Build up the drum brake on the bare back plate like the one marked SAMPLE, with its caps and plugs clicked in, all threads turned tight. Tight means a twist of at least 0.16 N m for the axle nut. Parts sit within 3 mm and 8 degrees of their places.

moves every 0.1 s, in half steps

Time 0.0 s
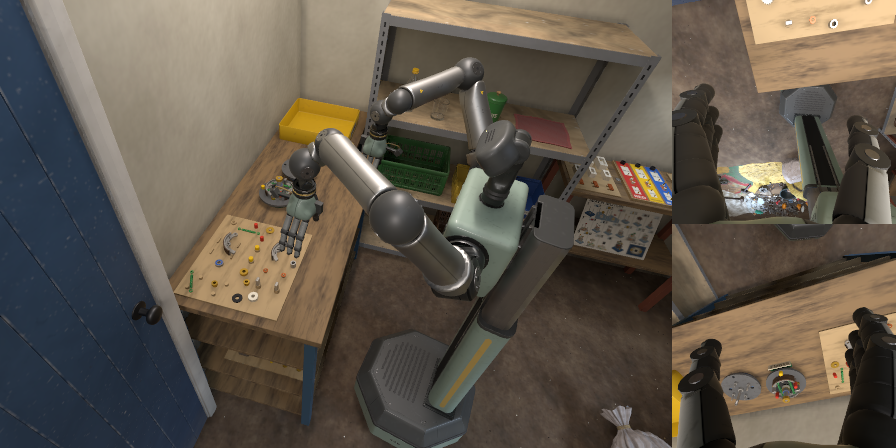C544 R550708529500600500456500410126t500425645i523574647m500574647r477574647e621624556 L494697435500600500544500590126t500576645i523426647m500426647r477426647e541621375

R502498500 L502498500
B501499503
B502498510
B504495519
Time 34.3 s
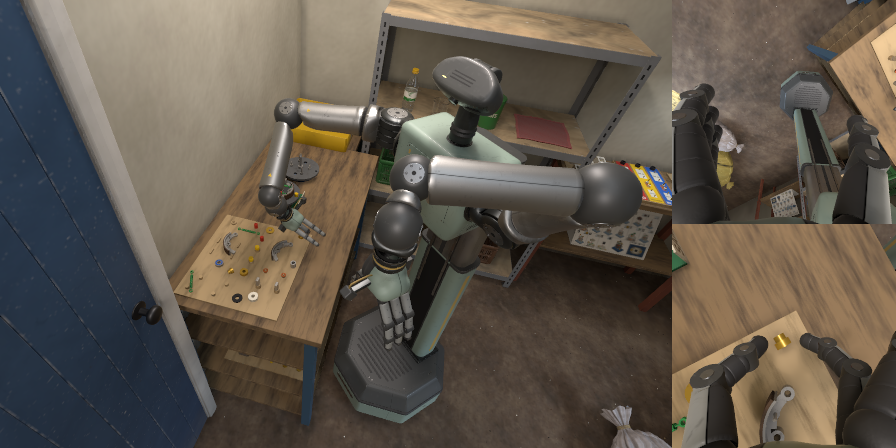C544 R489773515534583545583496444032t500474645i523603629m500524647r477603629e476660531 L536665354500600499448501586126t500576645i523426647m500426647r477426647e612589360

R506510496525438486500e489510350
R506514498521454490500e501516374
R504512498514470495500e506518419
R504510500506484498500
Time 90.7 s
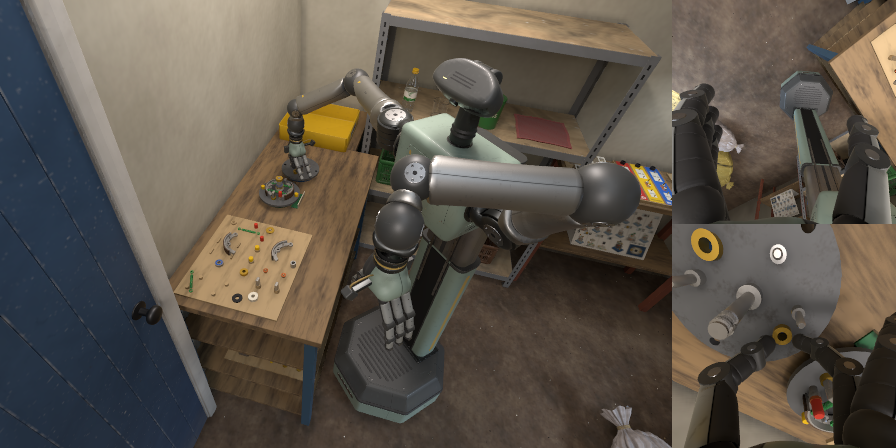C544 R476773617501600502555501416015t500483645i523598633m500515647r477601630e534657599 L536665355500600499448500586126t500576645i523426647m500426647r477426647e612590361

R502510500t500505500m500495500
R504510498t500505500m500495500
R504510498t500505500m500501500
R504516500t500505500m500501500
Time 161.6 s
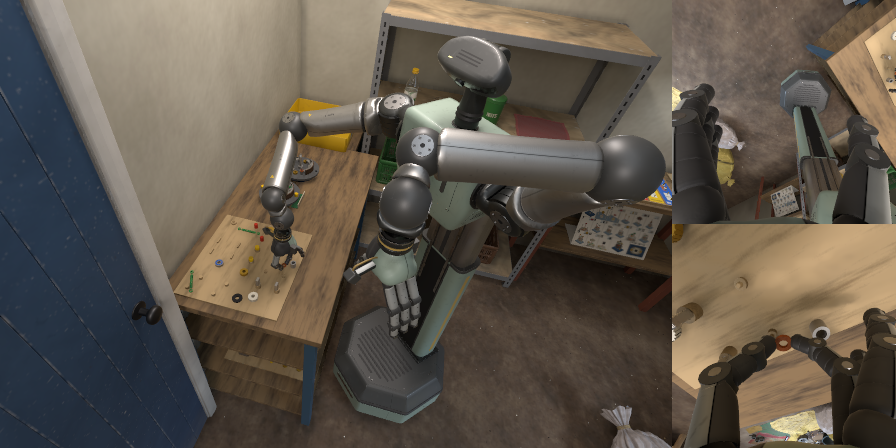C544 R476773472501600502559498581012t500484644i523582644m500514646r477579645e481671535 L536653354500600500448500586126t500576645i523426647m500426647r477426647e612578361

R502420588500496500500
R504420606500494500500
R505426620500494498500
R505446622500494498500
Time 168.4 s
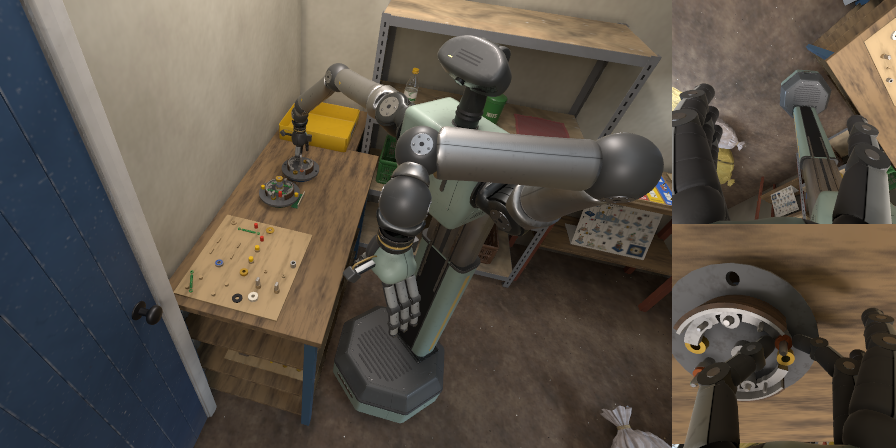C544 R478774643500600504515496599016t500482645i523581644m500516646r477578645e517650591 L536653355500600499448501586126t500576645i523426647m500426647r477426647e612578361

Rt500497500
Rt500497500
hold
Ri500501500
Rt500500499
Rt500501500
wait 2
R504494498
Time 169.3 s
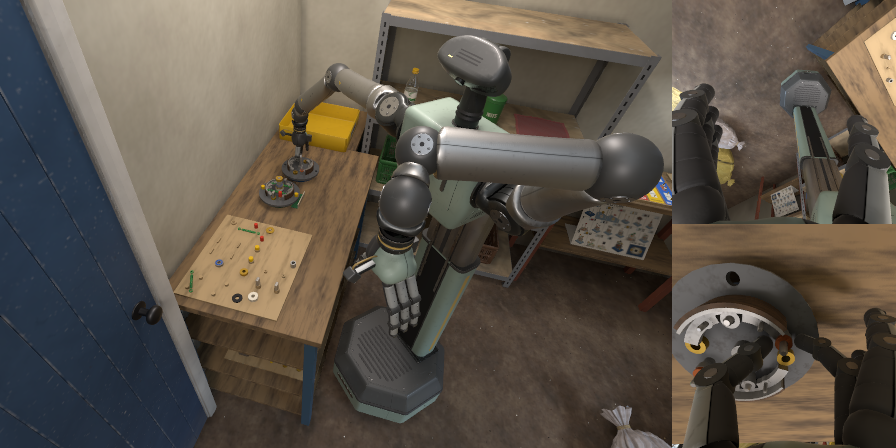C544 R478774643500600504515496599021t500480644i523582644m500518646r477579644e517650591 L536653355500600499448500586126t500576645i523426647m500426647r477426647e612578361

R504486498
R502470500
R504456500i500502499r500503499
R504444500i500509494r500510495
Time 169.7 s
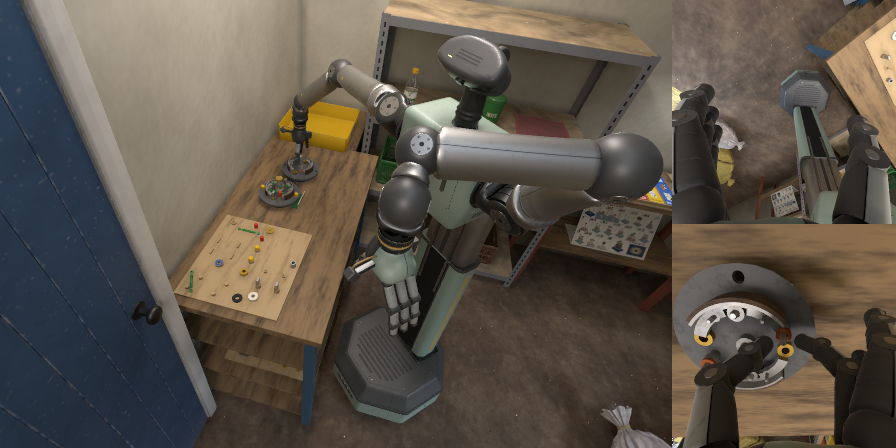C544 R478768643500600504515496599021t500480644i523582643m500518646r477580644e520646593 L536653355500600499448501586126t500576645i523426647m500426647r477426647e612578361

R504436498t500499500i500512493m500501500r500513493
R502440498i500512492r500513492
R502452500i500512491r500512491
R502468500i500509493r500510492
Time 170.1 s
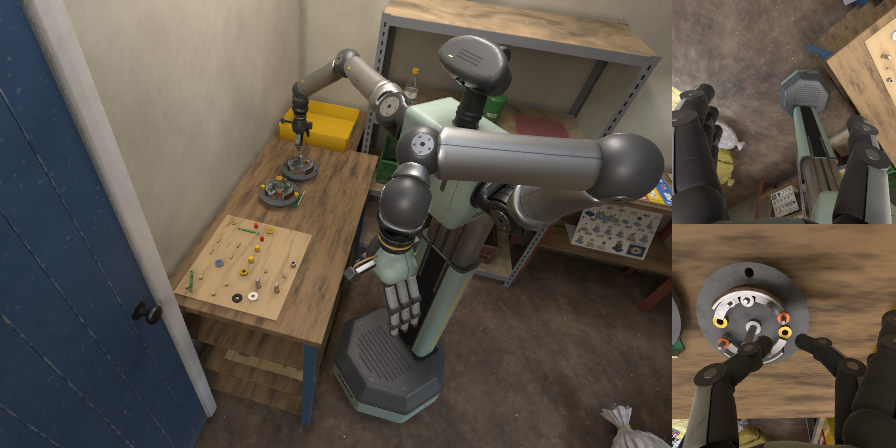C544 R479756642500600504515496599022t500479645i523595635m500519646r477594636e525638595 L536653354500600499448500586126t500576645i523426647m500426647r477426647e612578361

R504482500i500507494r500508494
Re494494496
R502496500
Ri500502498
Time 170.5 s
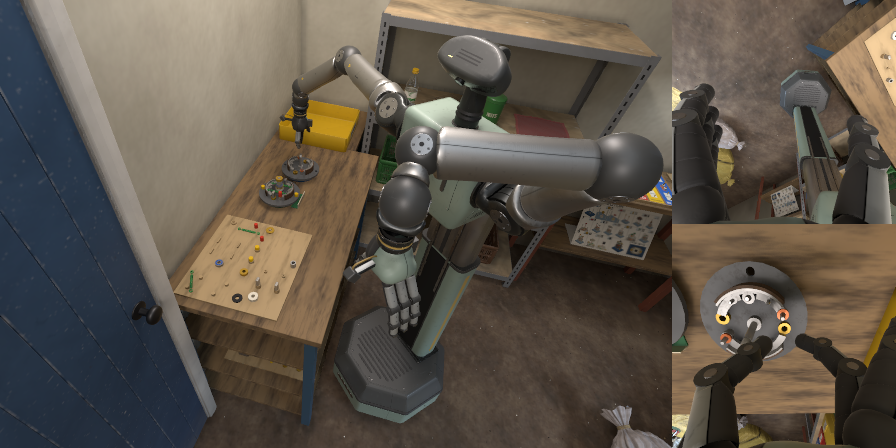C544 R479754642501600504515496599022t500479645i523600631m500519646r477603629e525636595 L536653355500600499448501586126t500576645i523426647m500426647r477426647e612578361

hold
Rm500501500
Rt500492503i500504497m500508502
Rt500474506m500526505
Rt500460504i500502498m500543503
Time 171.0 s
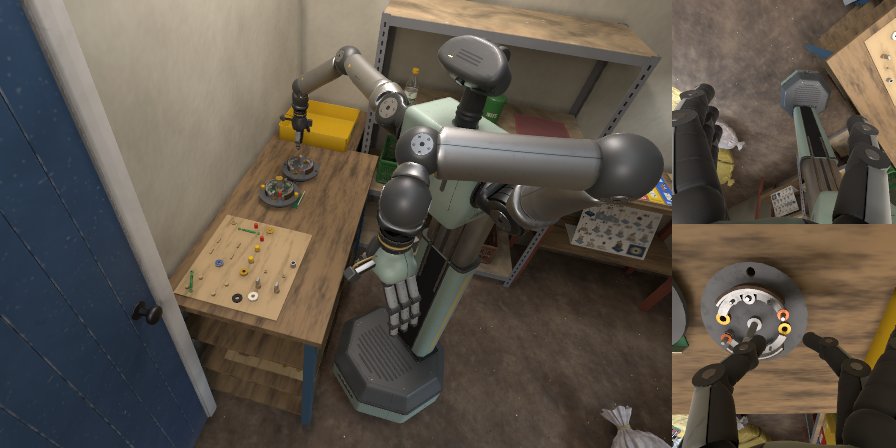C544 R479754642500600504515496599037t500473647i523602630m500527649r477602630e525636595 L536653355500600499448501586126t500576645i523426647m500426647r477426647e612578361

Rt500455499m500546498
Rm500533495
Rt500477495
Rt500488496
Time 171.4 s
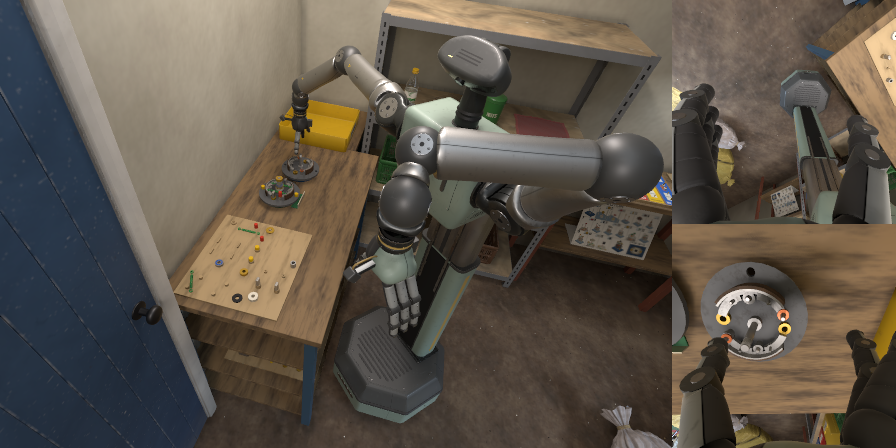C544 R478754642500600504515496599126t500429647i523603629m500572647r477602630e525636595 L536653354500600499448500586126t500576645i523426647m500426647r477426647e612578361

hold
R504496498t500498499m500499500
R503492492t500503499m500495500
R501486484500502500500t500507500m500491500
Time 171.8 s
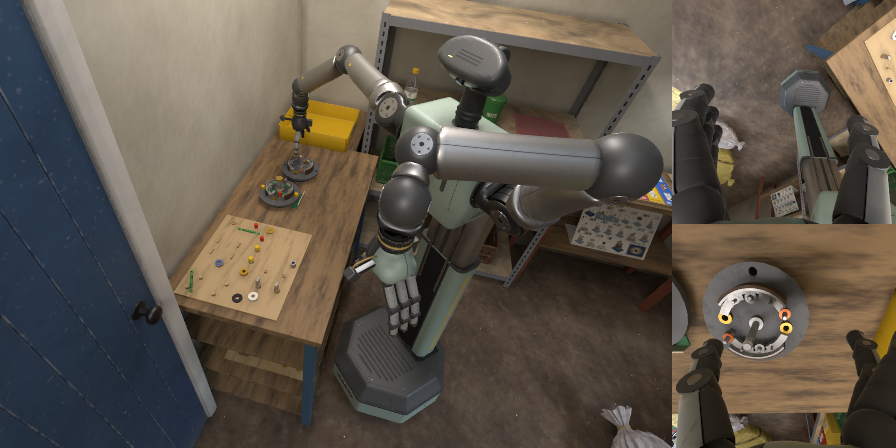C544 R478753642500600504515496599126t500427645i523603629m500572647r477602630e525635595 L536653355500600499448501586126t500576645i523426647m500426647r477426647e612578361

R496484466500506500500t500510500m500490500e502478498
R492482444500510500500t500510499m500489499
R488486419500516500500t500509499m500489499
R481492399500520500500t500507500m500489500
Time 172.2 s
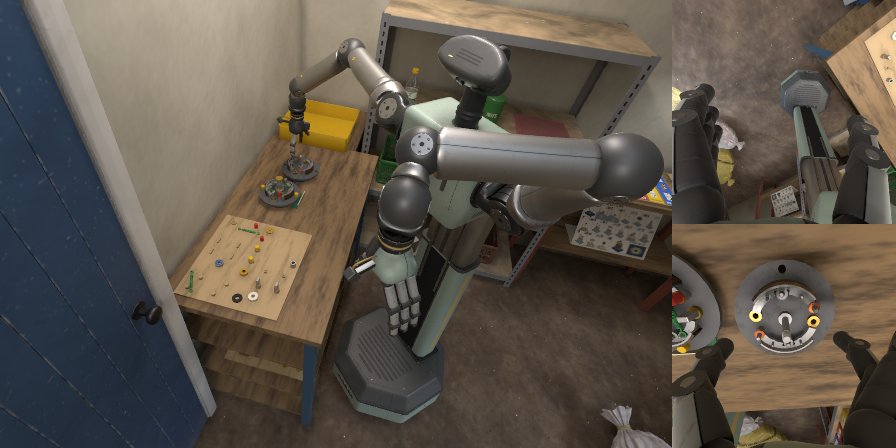C544 R476750627501600504525496597099t500439645i523603629m500556646r477602630e527629595 L536653354500600499448501586126t500576645i523426647m500426647r477426647e612578361

R480496389500526500500t500506500m500489500
R479498379498530500500t500506500m500489500
R477498377498534500500t500507499m500488495
R477498377500538500500t500508499m500488490
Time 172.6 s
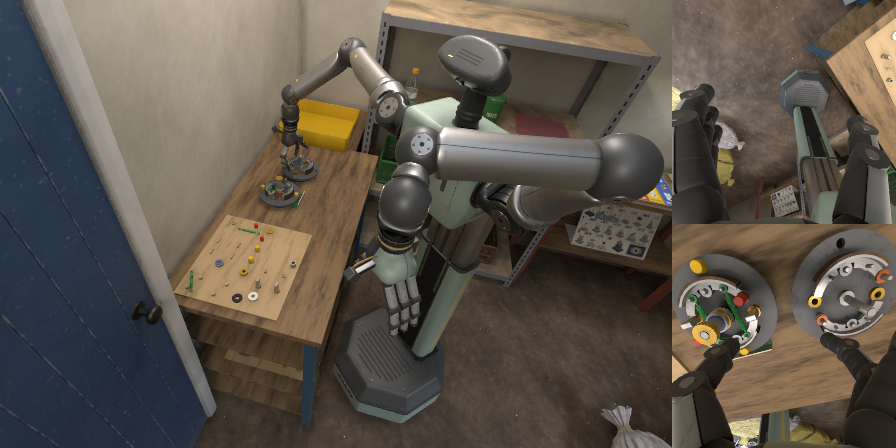C544 R470750601501600504548496588079t500446645i523603629m500542644r477602630e528629595 L536653354500600499448501586126t500576645i523426647m500426647r477426647e612578361

R477498377500540500500t500509500m500489487
R479498377498540500500t500509498m500491488e478538496
R479500377498540500500t500509495m500496493
R477498379500540500500t500509492m500497497
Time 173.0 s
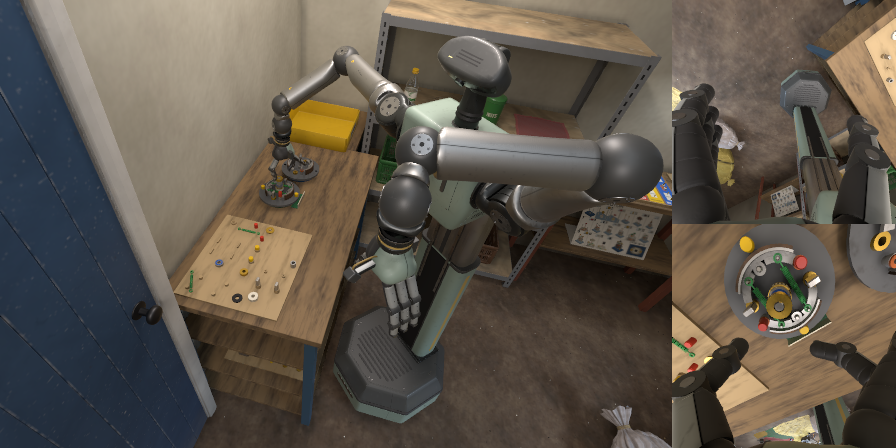C544 R465751573501600503572497569058t500456643i523603629m500532631r477602630e523636594 L536653354500600499448501586126t500576645i523426647m500426647r477426647e612578361

R479498379500540500500t500509489m500499499
R477500377498540502500t500510488
R479500379498540502500t500504494
R479498379500542500500t500502496
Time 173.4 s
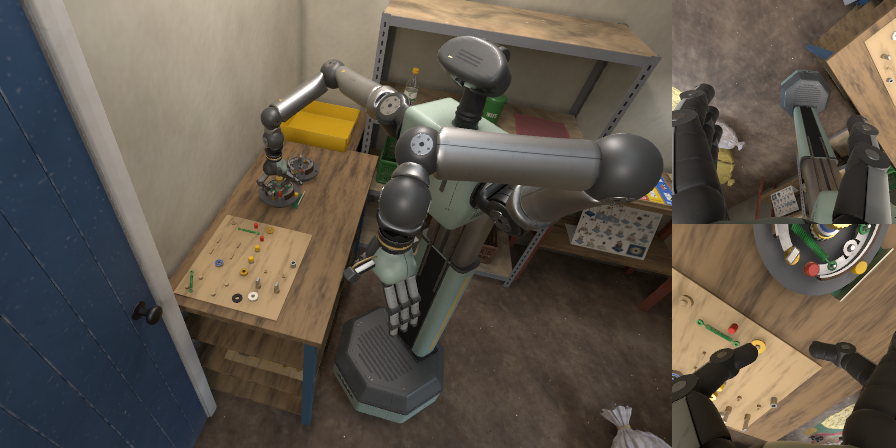C544 R460751546501600502590499544047t500466631i523603629m500531631r477602630e512646588 L536653354500600499448501586126t500576645i523426647m500426647r477426647e612578361

R479498379500542500500t500501498
R479498377500540500500t500502500m500499500e433550437
R479498379500540500500t500500503i500498502m500496499r500499501
R477498377500540500500t500499501i500499500m500499500r500500499e432536417
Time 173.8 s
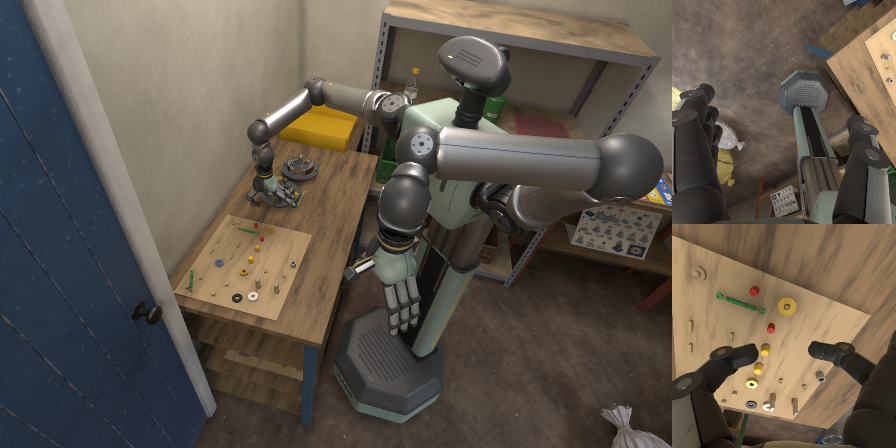C544 R455751523501600502598499518045t500467630i523603629m500530631r477602630e498657575 L536653354500600499448501586126t500576645i523426647m500426647r477426647e612578361

R481500377500540500500t500500499m500499500e433518411
R479498377500540502500t500502498i500501499m500502501e433500401
R479504379500542502500m500502500r500504496e439484398
R479512379500542500500t500501499r500504496e444480388
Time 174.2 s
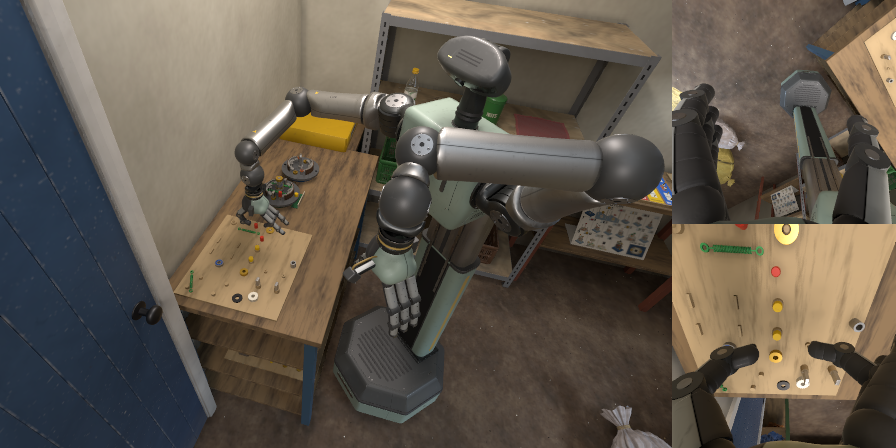C544 R450753492501600502599500483045t500468629i523603629m500530631r477599632e484658554 L536653354500600499448501586126t500576645i523426647m500426647r477426647e612578361

R477526381500540500500r500504496e453498377
R479544379500538502500r500504496e467522372
R479558379500534502500r500504496
R480566383500532502500r500504496
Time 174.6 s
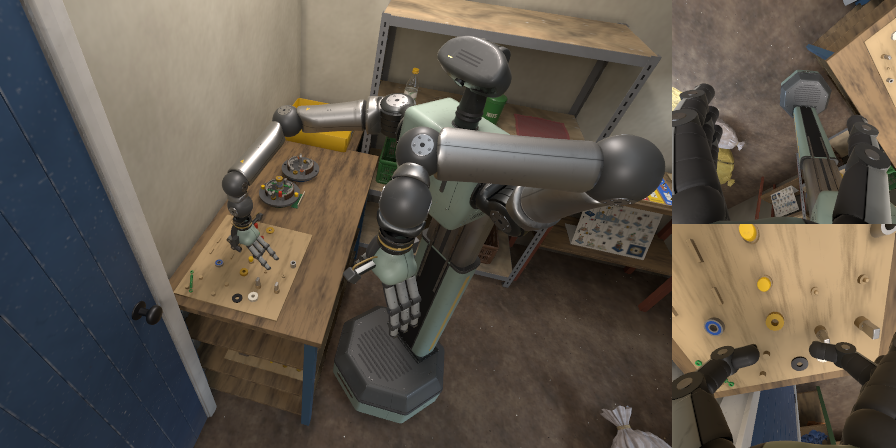C544 R445762468501600502591500459045t500468629i523603629m500531630r477599633e477661526 L536653354500600499448501586126t500576645i523426647m500426647r477426647e612578361

R482572387500528502500
R485570397500522502500
R488558415498516502500
R492546438498510500500r500504496
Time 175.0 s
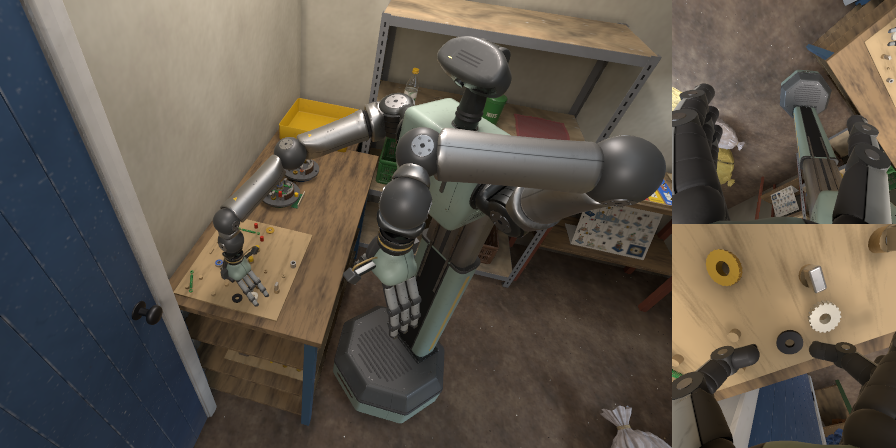C544 R441778444501600503582501443045t500468629i523603629m500531630r477598633e482671495 L536653354500600500448500586126t500576645i523426647m500426647r477426647e612578361

R495530464500506500500
R499516482500504502500
R500506496
Rr500504496
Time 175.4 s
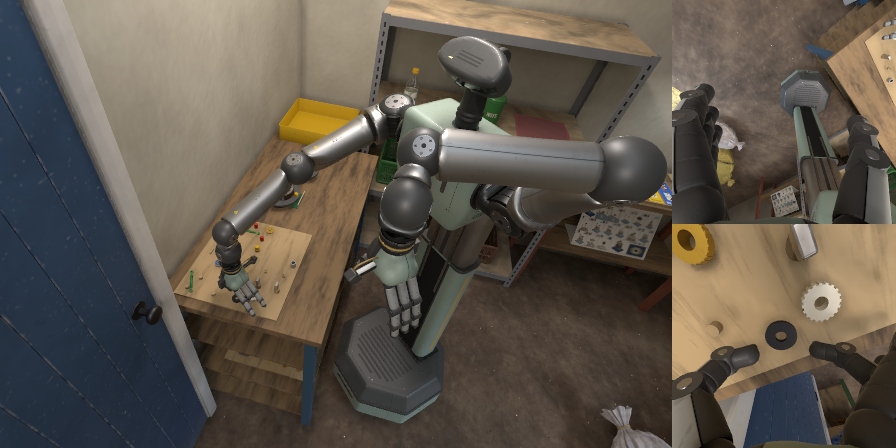C544 R440782440501600503580501441045t500468629i523603629m500531630r477598633e488674482 L536653354500600500448500586126t500576645i523426647m500426647r477426647e612578361

hold
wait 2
Rr500504496
hold
hold
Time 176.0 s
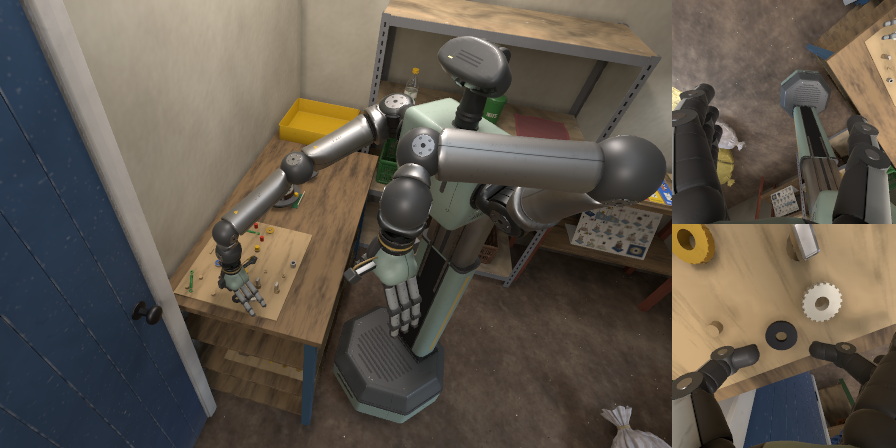C544 R440782440501600503581501441045t500468629i523603629m500531630r477598633e488675482 L536653354500600500448500586126t500576645i523426647m500426647r477426647e612578361

R504496506
R507496508r500504496
hold
hold
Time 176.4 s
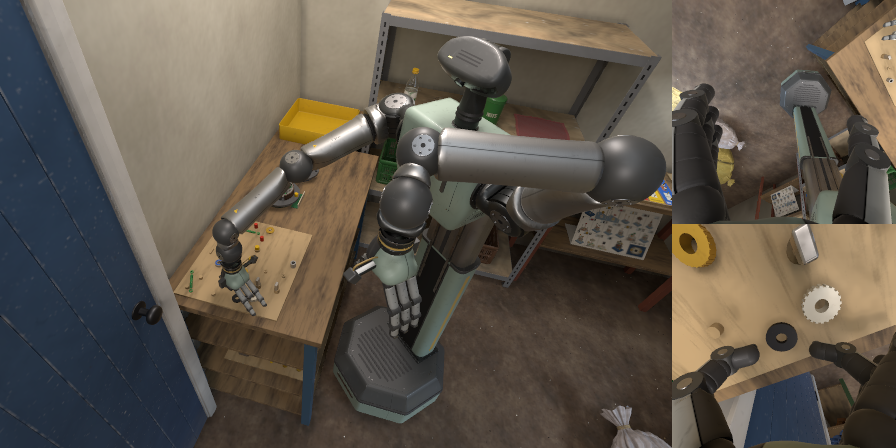C544 R441782440501600503581501441045t500468629i523603629m500531630r477597634e487674484 L536653354500600500448500586126t500576645i523426647m500426647r477426647e612578361

hold
R502504504
R500510502498500502500r500504496
R500516502
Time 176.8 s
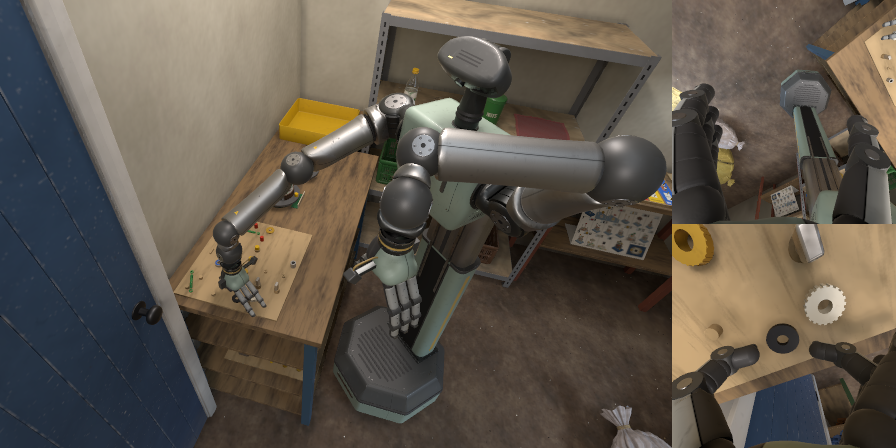C544 R440784440500600502580501441045t500468629i523603629m500531630r477597634e488675483 L536653354500600500448500586126t500576645i523426647m500426647r477426647e612578361

R502520504
R504520504500500500500
R504514504
R506508502r500504497
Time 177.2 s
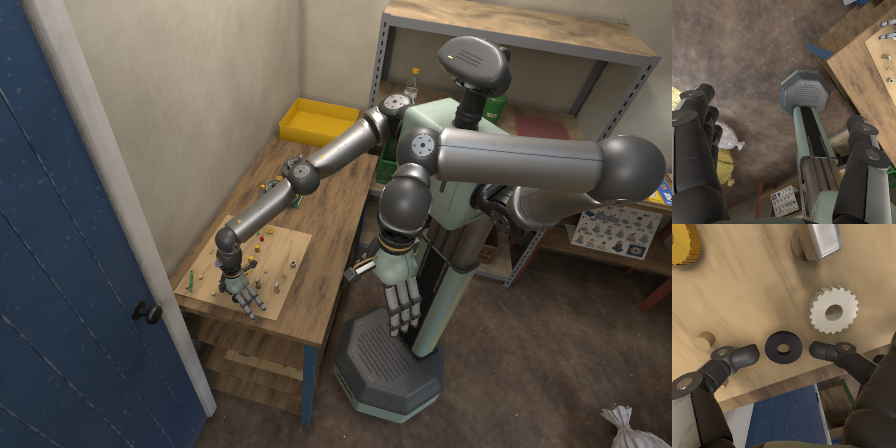C544 R440788440500600502580501441045t500468629i523603629m500531630r477597634e493679475 L536653354500600500448500586126t500576645i523426647m500426647r477426647e612578361

R504504504
R504504506m500500501e504504496
Rr500504496e496500506
Rm500500502
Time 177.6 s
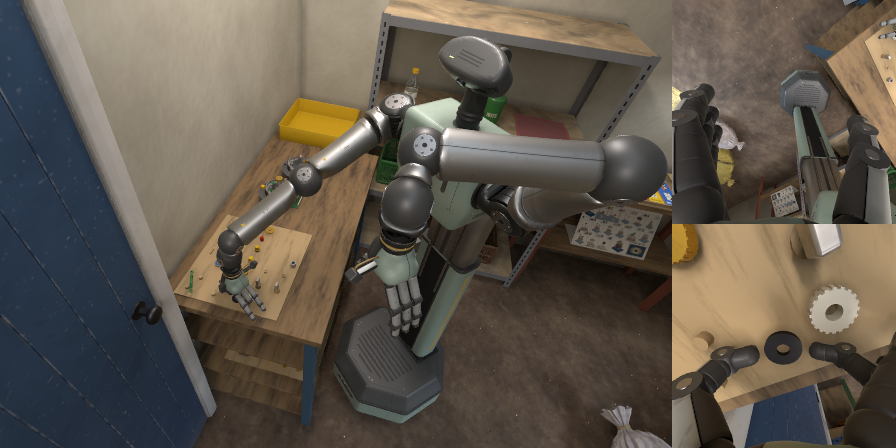C544 R440788440500600502580501441045t500468628i523603629m500530629r477600632e494679474 L536653354500600500448500586126t500576645i523426647m500426647r477426647e612578361

Rt500505500m500498501
Rt500506500m500496501
hold
Rm500496501
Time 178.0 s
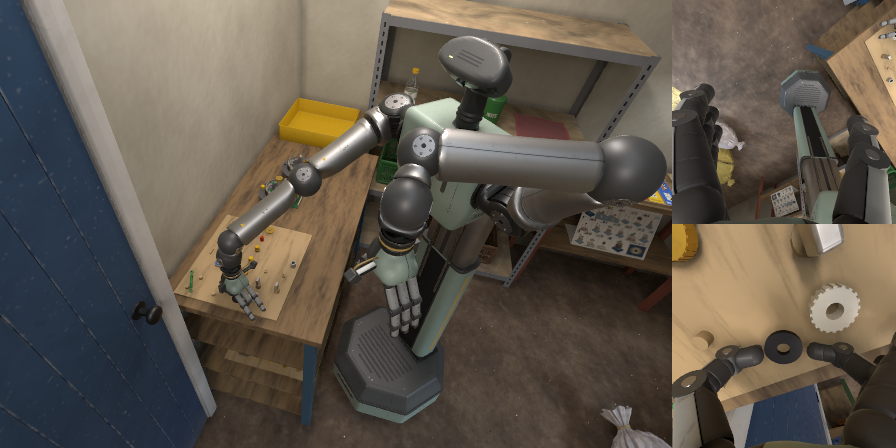C544 R439789440500600502580501441038t500473628i523603629m500528629r477598633e494679474 L536653354500600500448500586126t500576645i523426647m500426647r477426647e612578361

Rt500503501m500496502
Rm500496501
Rm500496501
Rt500503500m500496501
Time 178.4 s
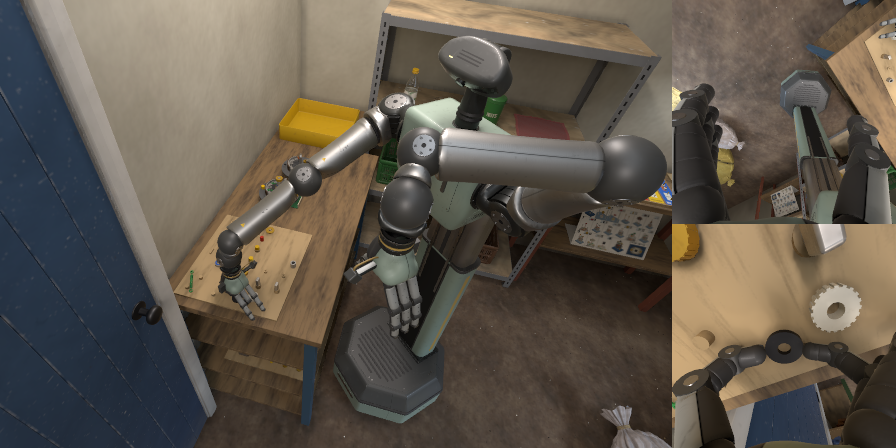C544 R439788440500600502580501441032t500474629i523603629m500524630r477598633e494679474 L536653354500600500448500586126t500576645i523426647m500426647r477426647e612578361

Rm500496501
Rt500503500m500496501
Rt500499500m500499500
Rt500501499i500496503m500497499r500502498
Ri500494505m500496499r500499501
R509502507t500502499i500494505r500497503
Ri500494505r500496503
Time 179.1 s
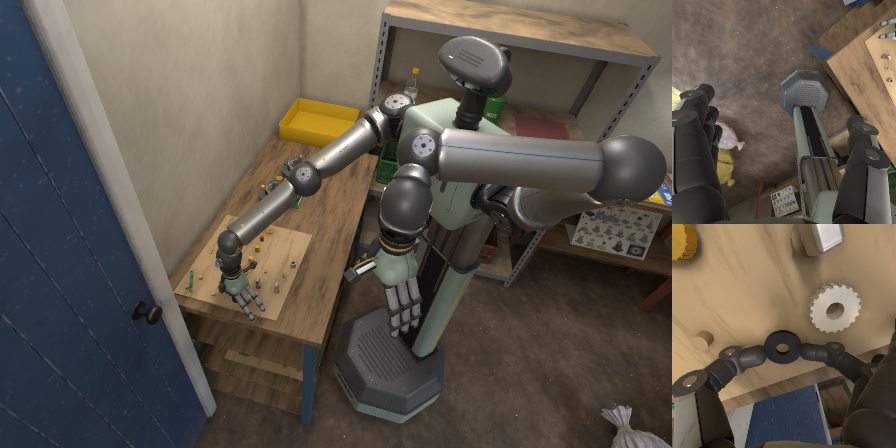C544 R439789440500600502580501441028t500475628i523601630m500521629r477596635e494679474 L536653354500600500448500586126t500576645i523426647m500426647r477426647e612578361

Rt500503500i500494505m500496500r500496503
hold
Ri500494505m500496499r500496502
R507500508e496500504
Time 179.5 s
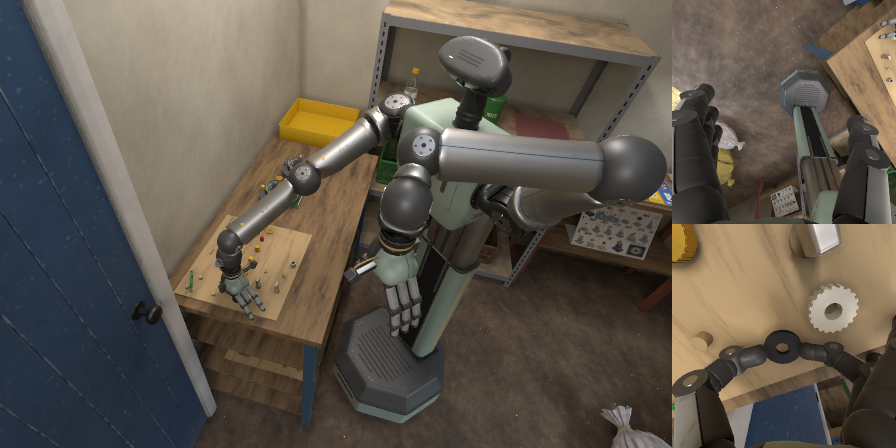C544 R440788440500600502580501440028t500475628i523600632m500521630r477591639e494679475 L536653354500600500448500586126t500576645i523426647m500426647r477426647e612578361

R507498508e491496511
R505494508t500504499i500494505m500495498r500495503e489492513
R505492508i500494505m500496499r500493504e487490513
R504486506i500494505e485488515
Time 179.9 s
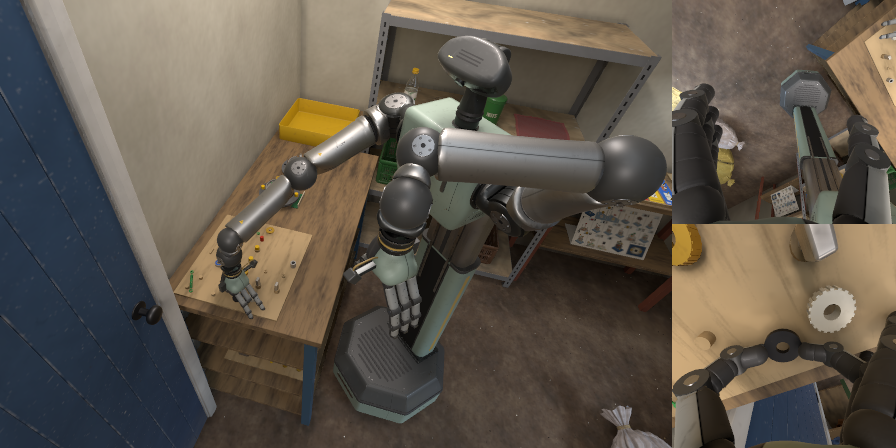C544 R440787440500600502580501441027t500476629i523596635m500521630r477585642e491677478 L536653354500600500448500586126t500576645i523426647m500426647r477426647e612577361

R504474506
R504456506500500500500
R507438510
R507422518
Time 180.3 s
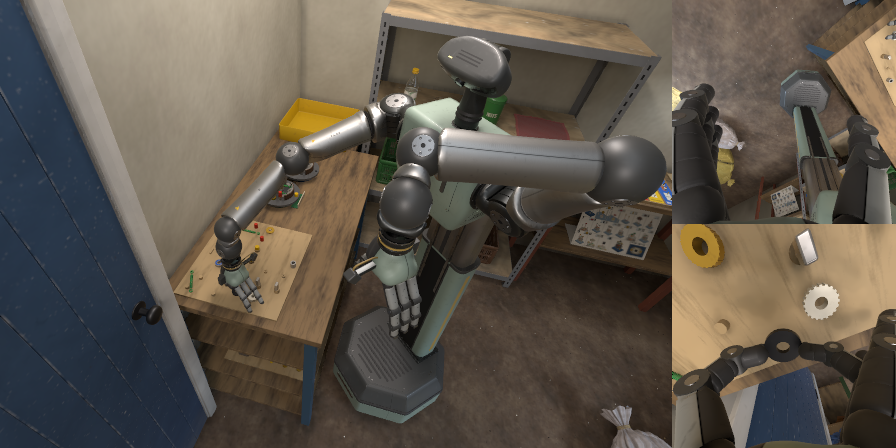C544 R440777441500600502580501441027t500476629i523592638m500521630r477583643e484670487 L536653354500600500448500586126t500576645i523426647m500426647r477426647e612578361

R511414535500504500500
R514412555500506500500
R520418579500508498500
R525428598500510498500
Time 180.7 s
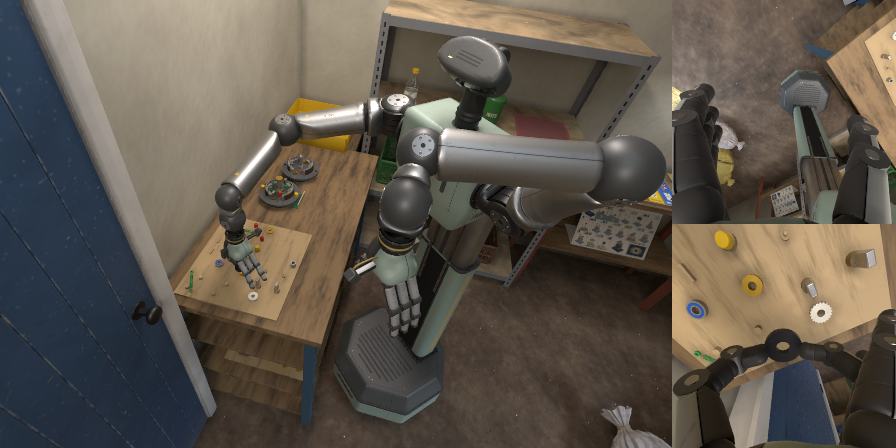C544 R443759454500600502577502436027t500476629i523592638m500521630r477583643e476659509 L536653354500600500448500586126t500576645i523426647m500426647r477426647e612578361

R528448612500512498500e497468623
R529468618500516498500e509478618
R529484620500518498500e518486613
R531494618500520500500
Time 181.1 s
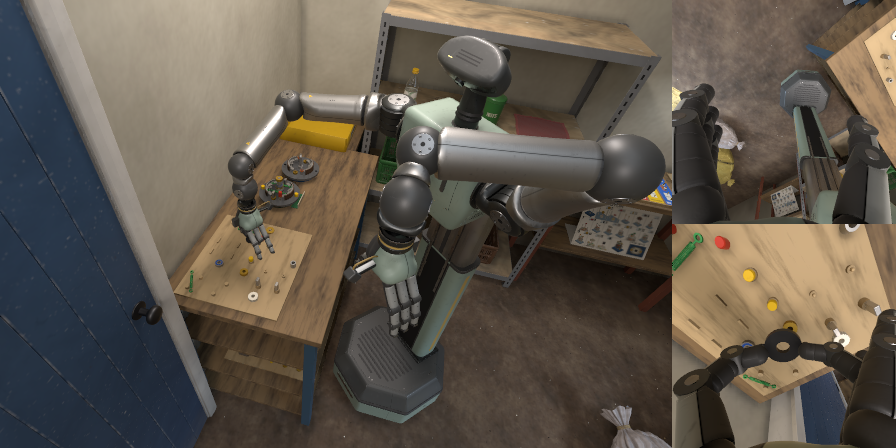C544 R448752480500600501569501427027t500476629i523592638m500521630r477583643e478653537 L536653354500600500448500586126t500576645i523426647m500426647r477426647e612578361

R531500620500524500500
R529498620500526498500
R529498620500526498500
R529498618500528500500i500499500m500494498
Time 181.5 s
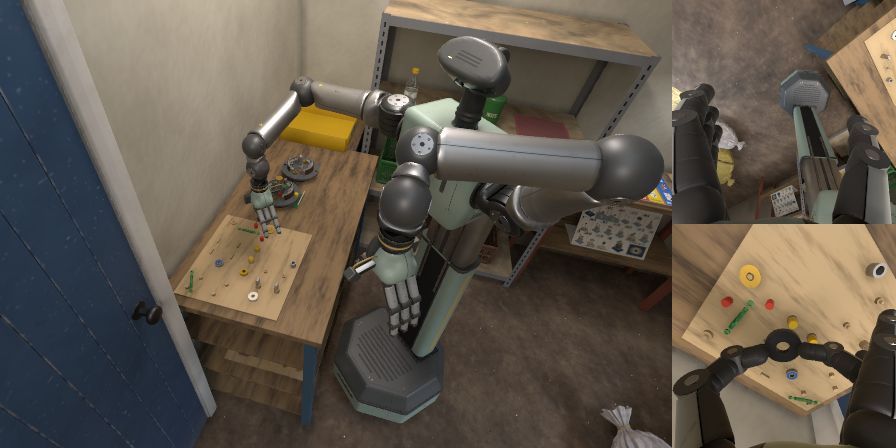C544 R454752507500600501553501415027t500476629i523592638m500521630r477583643e487652562 L536653354500600500448500586126t500576645i523426647m500426647r477426647e612578361

R531500618502530500500
R531498620502530500500
R529498620500528500500i500496502
R529498620500528500500i500494504
